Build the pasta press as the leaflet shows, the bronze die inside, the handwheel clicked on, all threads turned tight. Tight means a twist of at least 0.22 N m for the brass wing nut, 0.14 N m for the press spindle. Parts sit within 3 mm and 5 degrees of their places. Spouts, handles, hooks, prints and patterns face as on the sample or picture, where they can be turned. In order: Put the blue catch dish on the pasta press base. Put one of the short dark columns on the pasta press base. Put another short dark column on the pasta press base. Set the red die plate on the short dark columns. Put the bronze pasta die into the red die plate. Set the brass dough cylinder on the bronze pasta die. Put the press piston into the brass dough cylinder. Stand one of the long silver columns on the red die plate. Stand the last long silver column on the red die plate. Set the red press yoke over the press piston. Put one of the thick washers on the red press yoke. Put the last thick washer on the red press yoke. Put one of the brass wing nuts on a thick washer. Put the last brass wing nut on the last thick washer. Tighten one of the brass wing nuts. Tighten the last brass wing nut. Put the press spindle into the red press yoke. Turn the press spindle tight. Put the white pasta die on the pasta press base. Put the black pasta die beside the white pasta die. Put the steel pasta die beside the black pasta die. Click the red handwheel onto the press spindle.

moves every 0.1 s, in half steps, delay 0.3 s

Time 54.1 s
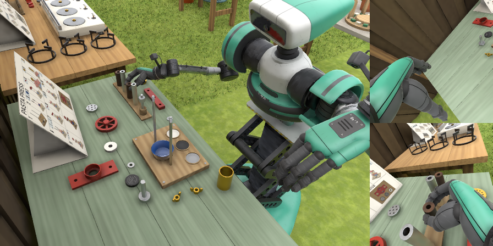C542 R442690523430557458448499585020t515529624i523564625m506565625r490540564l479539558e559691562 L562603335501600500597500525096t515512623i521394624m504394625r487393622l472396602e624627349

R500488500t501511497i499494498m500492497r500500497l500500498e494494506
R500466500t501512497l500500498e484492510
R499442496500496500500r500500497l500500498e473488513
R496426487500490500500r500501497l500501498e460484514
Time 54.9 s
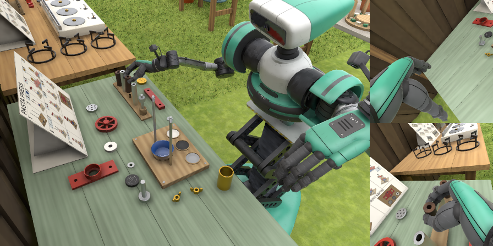C542 R442678521432557455444499583020t515529624i523563625m506565625r490540558l479540552e554688565 L562603335501600500597500525096t515512623i521394624m504394625r487393622l472396602e624627349

R484450418503458500500
R491452416500458500500r500502499
R498452418500458500500
R504450418500460500500e442450507
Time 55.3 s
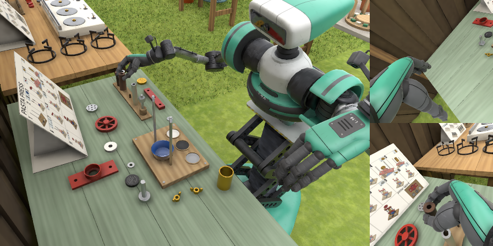C542 R439666506446559440425499566020t515529624i524563625m506565625r490541557l478541551e541682568 L562603335501600500597500525096t515512623i521394624m504394625r487393622l472396602e624627349

R511450419501458499500
R516448420501458499500
R522448422500458500500
R529448424500460500500
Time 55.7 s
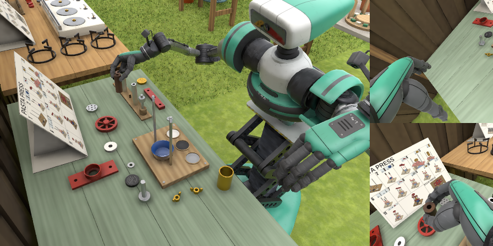C542 R439657489465559427410499543020t515529624i524563625m506565625r490543556l478542551e529674569 L562603335501600500597500525096t515512623i521394624m504394625r487393622l472396602e624627349

R536448428500458500500
R542448431500458500500
R547448434500458500500
R553450437500460500500
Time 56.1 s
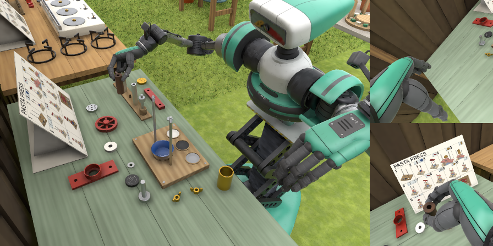C542 R445647473487561421401499516020t515529624i524563625m506565625r490543556l478542551e519662569 L562603335501600500597500525096t515512623i521394624m504394625r487393622l472396602e624627349

R557450441500458500500
R563454444499458499500
R568456447499458499500
R573460451500460500500
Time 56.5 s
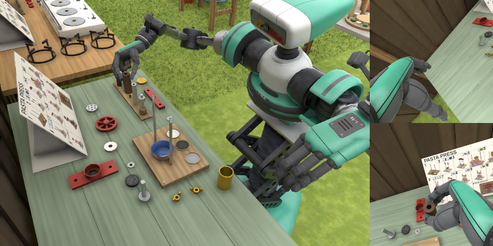C542 R455637461510561422401499488020t515529624i524563625m506565625r490543556l478542551e511653567 L562603335501600500597500525096t515512623i521394624m504394625r487393622l472396602e624627349

R568468458501462501500
R558486468501468501500
R540498481500478500500t500512497
hold
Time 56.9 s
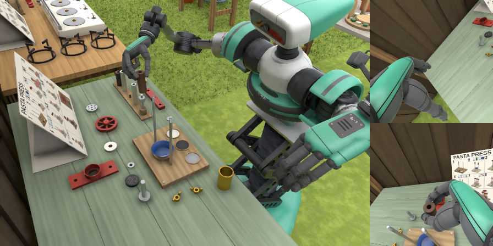C542 R470628450531562428408500460020t515529624i524563625m506565625r490543556l478542551e504654558 L562603335501600500597500525096t515512623i521394624m504394625r487393622l472396602e624627349

hold
R500500500
hold
hold
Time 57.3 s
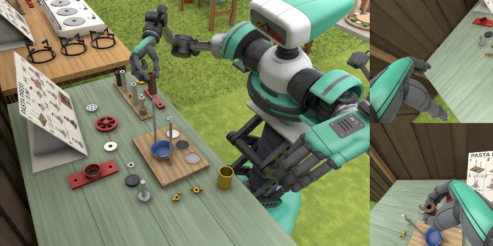C542 R477628447540562432414500449020t515529624i524563625m506565625r490543556l478542551e501655553 L562603335501600500597500525096t515512623i521394624m504394625r487393622l472396602e624627349

hold
R504502499504500504500
R507506496507500510500
R507506496
R503504497
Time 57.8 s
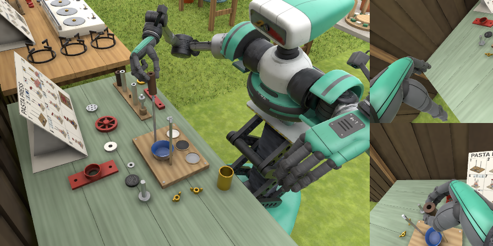C542 R477628447540562432414500449020t515529624i524563625m506565625r490543556l478542551e501655553 L562603335501600500597500525096t515512623i521394624m504394625r487393622l472396602e624627349

R500504500
hold
R501506501
R501508501
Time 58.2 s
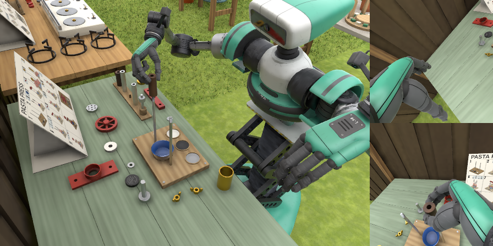C542 R478629446537565434414498449020t515529624i524563625m506565625r490543556l478542551e501655552 L562603335501600500597500525096t515512623i521394624m504394625r487393622l472396602e624627349

R500510500
R500506500
R500504500
hold
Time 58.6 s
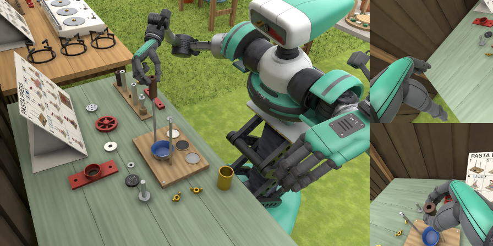C542 R478631446537565434414498449020t515529624i524563625m506565625r490543556l478542551e501655553 L562603335501600500597500525096t515512623i521394624m504394625r487393622l472396602e624627349

hold
hold
R501522501
R501548501
R500576500
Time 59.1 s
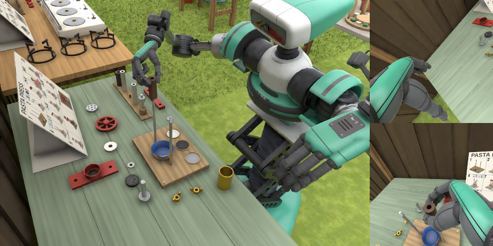C542 R478631446537565434414497449020t515529624i524563625m506565625r490543556l478542551e502655554 L562603335501600500597500525096t515512623i521394624m504394625r487393622l472396602e624627349

R500588500
R501596501
R503598500501500501500
R501598501
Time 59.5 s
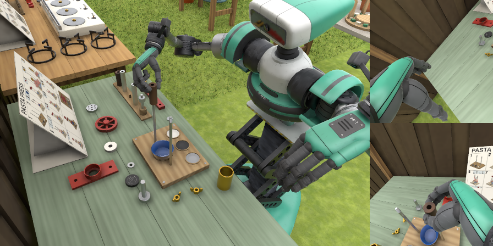C542 R478640446537565434414498449020t515529624i524563625m506565625r490543556l478542551e505658557 L562603335501600500597500525096t515512623i521394624m504394625r487393622l472396602e624627349

R501598501
R501598501e528518517
R501596501m500491496e525518512
R501590501
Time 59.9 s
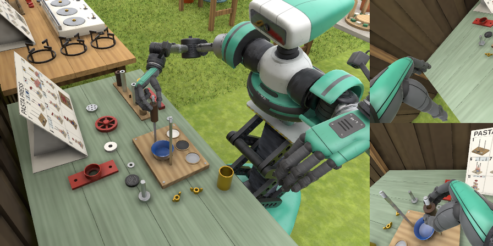C542 R478660446537566435414497449020t515529624i524563625m506565625r490543556l478542551e512663563 L562603335501600500597500525096t515512623i521394624m504394625r487393622l472396602e624627349

R501578501
R501558501
R500536500t500509498i499496499m500493498
R500518500t500503499i500498499m500498499
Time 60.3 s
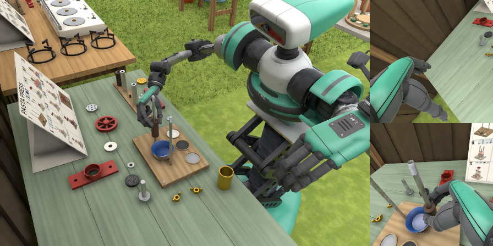C542 R478679446537566435414497448019t515530624i524563625m506565625r490543556l478542551e518667565 L562603335501600500597500525096t515512623i521394624m504394625r487393622l472396602e624627349

R501504501500504500500t500499500i500501500m500501500
R501500501t500499500
Rt500498500i500502500m500502500
Rt500497500i500502500m500502500
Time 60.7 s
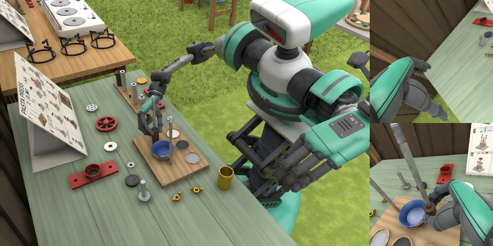C542 R478687446537566434414497449020t515529624i524563625m507566625r490543556l478542551e520669565 L562603335501600500597500525096t515512623i521394624m504394625r487393622l472396602e624627349

Rt500495500i500507500m500505500r500499501l500499501
Rt500495500r500499502l500499504
Rm500502500r500498506l500499503
Rr500499504l501499505
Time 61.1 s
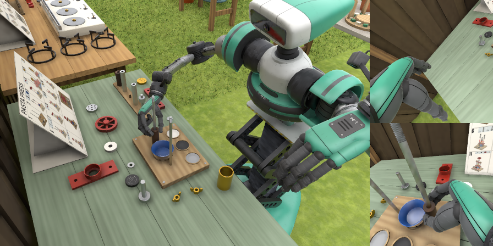C542 R478688446536566434413497450025t515527624i524566625m507568625r490543556l478542551e520669566 L562603335501600500597500525096t515512623i521394624m504394625r487393622l472396602e624627349

R500488500r500499507l501499504
R500468500r500499505l501499504
R496446510t500496500i500503500m500504500r500499503
R486432528499502499500r500500502
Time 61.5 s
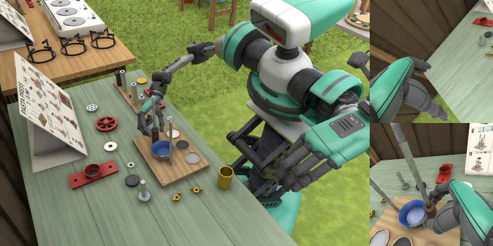C542 R478687446536566434413497450034t515522624i524572625m507572625r490541561l478540555e520669566 L562603335501600500597500525096t515512623i521394624m504394625r487393622l472396602e624627349

R473432555499506499500r500500501l500500501
R461440575497508497500e524458541
R455450589497508497500e537490531
R453458594496510496500
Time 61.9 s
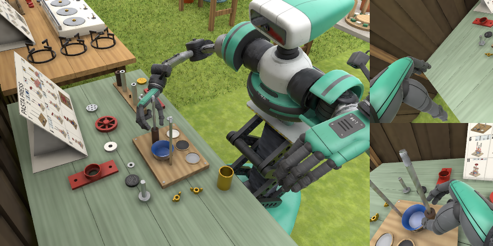C542 R477678449536566434413497451039t515520624i524574625m507575625r490540565l479539559e519665567 L562603335501600500597500525096t515512623i521394624m504394625r487393622l472396602e624627349

R450464597496512496500
R448470599496512496500
R447474600496510496500
R448480601496510496500
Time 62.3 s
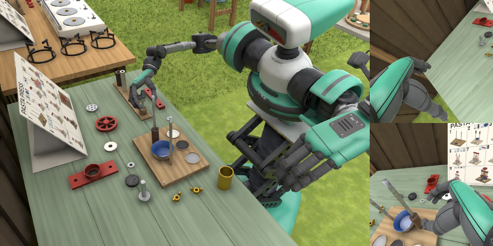C542 R468667465533564430410498456042t515519624i524575625m507576625r490540566l479539560e525662574 L562603335501600500597500525096t515512623i521394624m504394625r487393622l472396602e624627349

R448484601497512497500
R448488601497512497500
R447492603497510497500
R447498603497508497500
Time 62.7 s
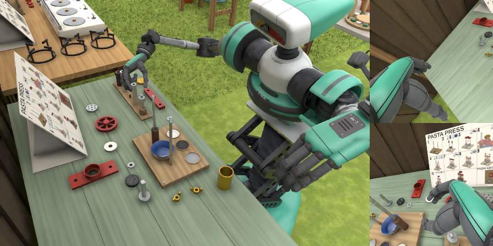C542 R458661485529561426407499463042t515519624i524575625m507576625r490540566l479539560e531667574 L562603335500600500597500525096t515512623i521394624m504394625r487393622l472396602e624627349

R445502601499506499500e489486503
R447504600e482476504
R447508600e475472503
R447514600500500500500e472470500
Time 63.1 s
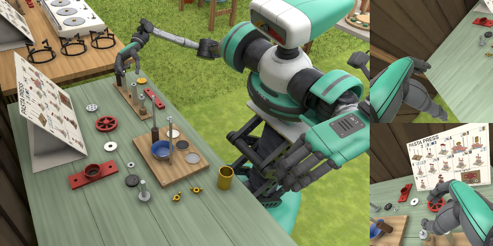C542 R447659505524558422404500470042t515519624i524575625m507576625r490540566l479539560e532669574 L562603335500600500597500525096t515512623i521394624m504394625r487393622l472396602e624627349

R447524597e467466498
R450532594e462460495
R454546587e460462491
R460562579
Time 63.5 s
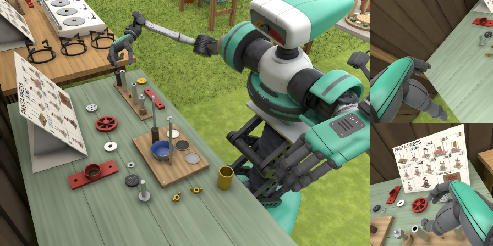C542 R436661526523558422404500472042t515519624i524575625m507576625r490540566l479539560e527664574 L562603335501600500597500525096t515512623i521394624m504394625r487393622l472396602e624627349

R468570559
R481564535
R491546514
hold
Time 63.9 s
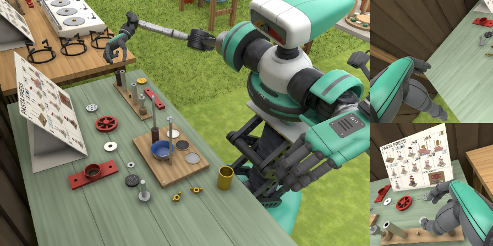C542 R427670543523558422404500471042t515519624i524575625m507576625r490540566l479539560e519656572 L562603335500600500597500525096t515512623i521394624m504394625r487393622l472396602e624627349

hold
hold
R501522501t500502500i499499500m500499500
R503544503t501506500i499497500m499497500r500500499l500500499
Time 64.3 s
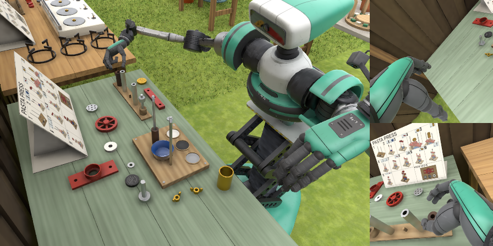C542 R424679548523558422404500472042t515519624i524575625m507576625r490540566l479539560e515657569 L562603335501600500597500525096t515512623i521394624m504394625r487393622l472396602e624627349

R501554501t500505500i500495500m500495500r499500500l501500500
R500542500i500495500m500495500r499500500
R500526500t500503500i500495500m500495500r500500501l500500501
Ri500495500m500495500
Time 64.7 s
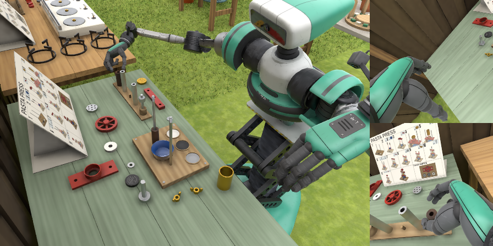C542 R425684548523558422404500472039t515520624i523574625m507575625r490540566l479539559e515658568 L562603335501600500597500525096t515512623i521394624m504394625r487393622l472396602e624627349

Rt500503500i500495500m500495500
Rt500503500i500495500m500495500
Rt500503500i500495500m500495500
Rt500498500i500499500m500495500
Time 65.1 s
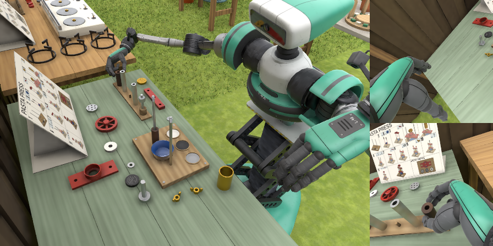C542 R424690549523558422404500472028t515525624i523567625m506568625r490540566l478539560e515660567 L562603335501600500597500525096t515512623i521394624m504394625r487393622l472396602e624627349

Rt500503499i500498499m500499499r500500499
Rt501509498i499496498m500498498r500500498l501500498
Rt501515497i499494498m499496498r500500497
Rt501515497i499493499m499494498r500500497l501500497
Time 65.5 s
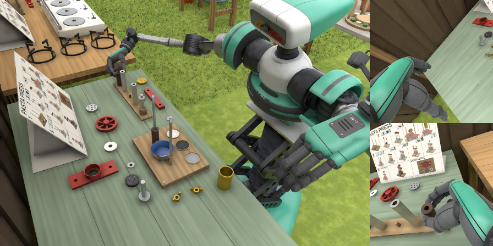C542 R424689549523558422404500472024t515525624i524564626m507563626r490540567l478539560e515660567 L562603335501600500597500525096t515512623i521394624m504394625r487393622l472396602e624627349

Ri499493498r500500497l501500497
Ri499492498r500500497
Rm500493498r500500497l501500498
R500488500r500500497l500500498
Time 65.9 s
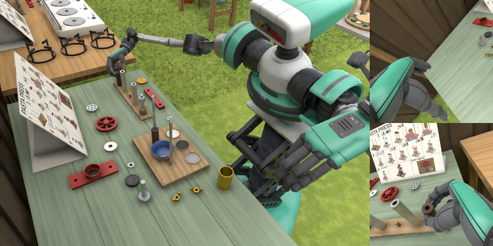C542 R424689549523558422404500472021t515528624i524564625m506564625r490540564l479539558e515660567 L562603335501600500597500525096t515512623i521394624m504394625r487393622l472396602e624627349

R500468500
R500438500499498501500r500501497l500500498
R501414499499494501500
R501398493500488500500e484452504
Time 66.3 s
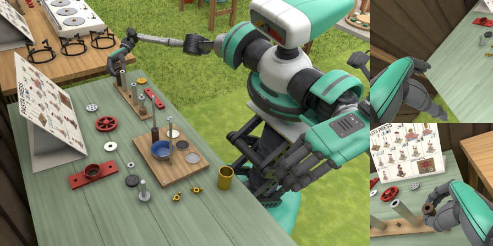C542 R424689549523558422404500472021t515527624i524563625m506563625r490540560l479539555e515660567 L562603335501600500597500525096t515512623i521394624m504394625r487393622l472396602e624627349

R504392487500482500500i499494498r500501498l500501499
R509394477500478500500
R517398461500476500500
R526412438501474499500r499501499l500501499
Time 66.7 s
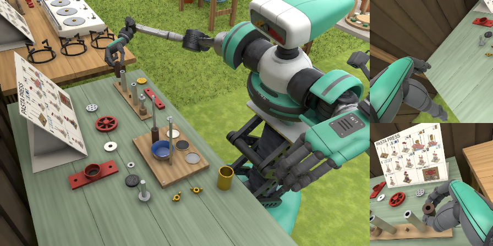C542 R425674548526558423405500468020t515528624i524562625m506563625r490541558l479539553e514654568 L562603335501600500597500525096t515512623i521394624m504394625r487393622l472396602e624627349

R535432418503474500500
R539452403500476500500
R542466397500476500500e504512501
R541472393499474501500e499512493
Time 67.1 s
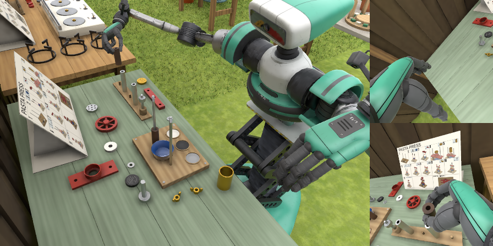C542 R428654541538558428412500453020t515528624i524562625m506563625r490541556l478540552e509647566 L562603335501600500597500525096t515512623i521394624m504394625r487393622l472396602e624627349

R539474391499474501500
R539470391499476499500
R538466393500476500500
R536460394500476500500
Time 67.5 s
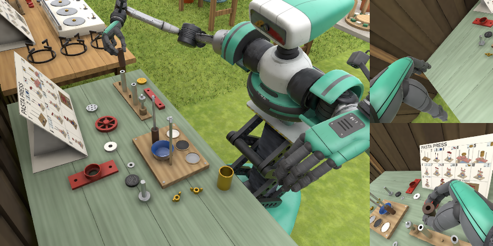C542 R437646521550560437421500438020t515528624i524562625m506563625r490542556l478541551e509648566 L562603335501600500597500525096t515512623i521394624m504394625r487393622l472396602e624627349

R535456396499476501500
R535454396500476500500
R536454397500476500500
R536456397500476500500
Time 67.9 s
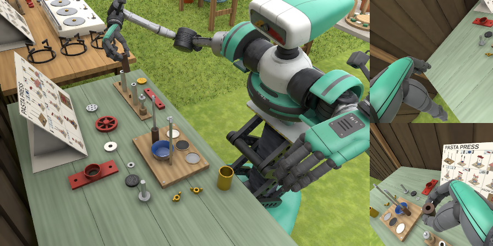C542 R445639499560560447433501426020t515528624i524562625m506563625r490542556l478541551e503651558 L562603335501600500597500525096t515512623i521394624m504394625r487393622l472396602e624627349

R536456397499476501500
R539458397499474501500
R543460396500474500500
R546464396500476500500
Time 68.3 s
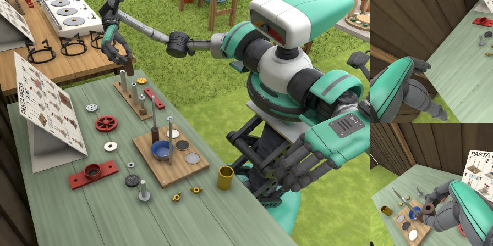C542 R452630479568560458447501415020t515528624i524562625m506563625r490542556l478541551e495650545 L562603335501600500597500525096t515512623i521394624m504394625r487393622l472396602e624627349

R548468394500476500500e487476424
R550476397500476500500
R556484397499476501500t500513496r500501500l500501500
R562494400499476501500
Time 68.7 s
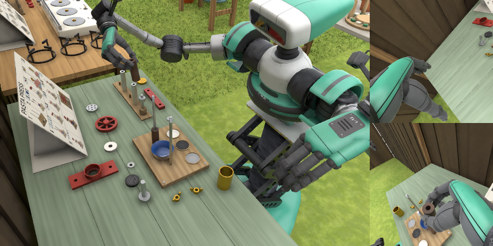C542 R461623458574560471463501407020t515528624i524562625m506563625r490542556l478541551e490646528 L562603335501600500597500525096t515512623i521394624m504394625r487393622l472396602e624627349

R567504403500476500500
R573516412500476500500
R578528423499476501500
R575534440499480501500
